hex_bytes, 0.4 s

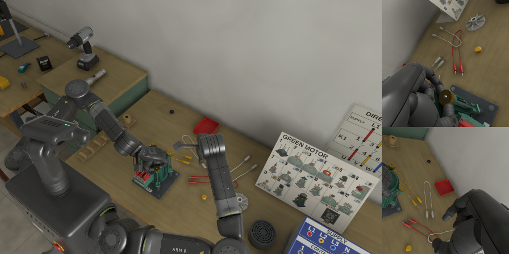R 83 874 631, 0 100 0, -2 0 100, 20, tips 15 22 124, 15 71 125, 7 44 74, -10 40 66, -21 39 60. L -93 1053 683, -1 100 0, -94 -1 -35, 7, tips 20 -31 106, 18 -62 107, 6 -45 62, -10 -43 56, -22 -42 50. Base. Camera 1225, 4 75 66, 100 -5 0

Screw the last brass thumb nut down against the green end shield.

800807801800800800C9A8008008008008008008008008008008008008008008007F97FA8008197F5A3EFFF800800800800800800800800800800800800800800800800800800
